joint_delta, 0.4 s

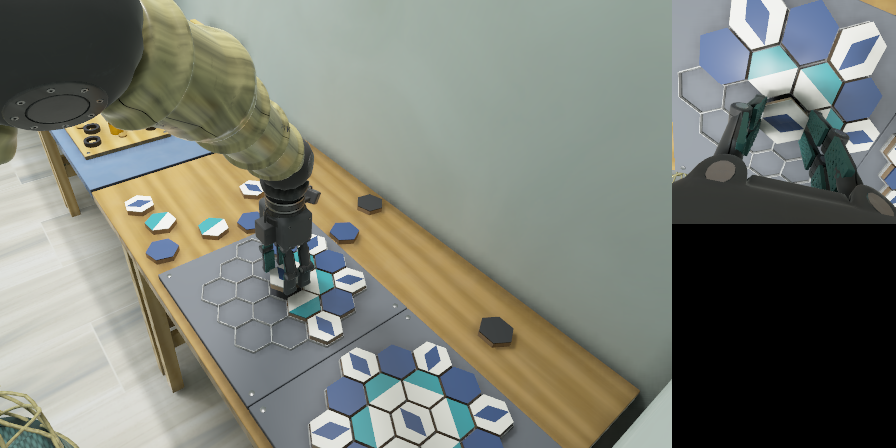R joints 140 36 17 112 -57 -47 40, 685 -331 859, 0 0 -100, -8 -100 0, 55. Torso joints 547. Base. Camera 305 -825 1488, 55 54 -64, 74 -67 6

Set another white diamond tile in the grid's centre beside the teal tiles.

R487496496498496514502498 B500500500
